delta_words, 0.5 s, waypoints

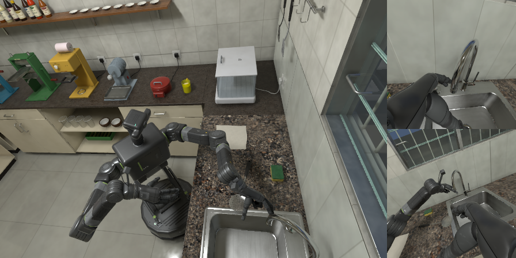R -249 869 502, 51 57 64, 79 0 -61, 96, tips 15 -12 123, 21 106 124, 4 106 125, -13 107 122, -28 104 102. L 132 968 376, 2 75 -67, -100 0 -3, 96, tips 15 12 123, 24 -107 124, 6 -106 125, -10 -40 66, -21 -39 60. Camera 1206, -11 72 69, 99 15 0

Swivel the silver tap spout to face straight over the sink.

R left 1 near 1 L left 56 down 1 near 66 tipnear 3 cw 6t500500500i500502501m500500500r500500500l500500500
